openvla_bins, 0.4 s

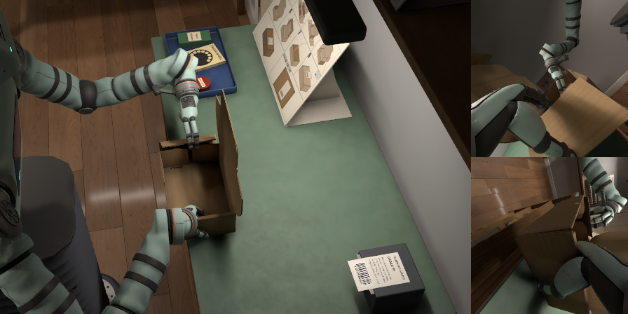R -74 175 1551, 50 54 68, -13 -73 67, 5, tips 11 29 104, 18 46 104, 4 47 104. L -112 -40 1670, 12 93 34, -19 -32 93, 66, tips 11 8 103, 18 -69 105, 3 -72 105. Base. Camera 2095, -1 -66 -75

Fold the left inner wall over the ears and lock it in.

129 128 125 127 129 128 1 128 128 128 128 128 128 128 128 128 128 122 129 135 127 128 144 129 120 127 128 128 128 128 128 128 128 128 128
